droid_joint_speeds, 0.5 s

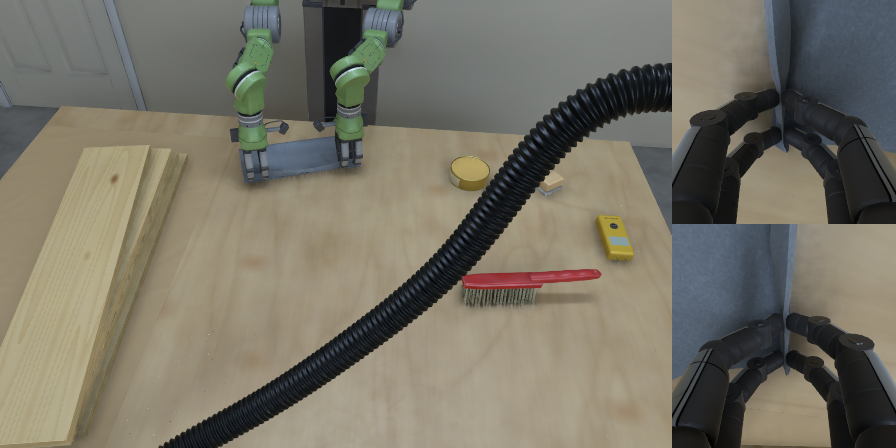R joints -5 50 6 42 143 113 128, 704 -145 887, 10 1 -99, 93 35 10, 0, tips 18 -6 148, 18 9 148, -18 8 148, -18 -7 148. L joints -12 26 40 36 45 -127 77, 620 84 885, 0 0 -100, -94 -34 0, 0, tips 18 4 147, 18 -11 147, -18 -8 147, -18 7 148. Torso joints 715. Camera 1725 173 1784, -69 -8 -72, -11 99 0

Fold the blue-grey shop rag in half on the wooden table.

[0.00, -0.02, 0.02, 0.02, -0.01, 0.02, -0.01, 1.00, 0.000, 0.000, 0.000, 0.000, 0.000, 0.000, 0.000, 0.000, 0.000, 0.000, 0.000, 0.000, 0.00, -0.02, 0.02, 0.01, 0.01, -0.01, 0.01, 1.00, 0.000, 0.000, 0.000, 0.000, 0.000, 0.000, 0.000, 0.000, 0.000, 0.000, 0.000, 0.000, 0.000]
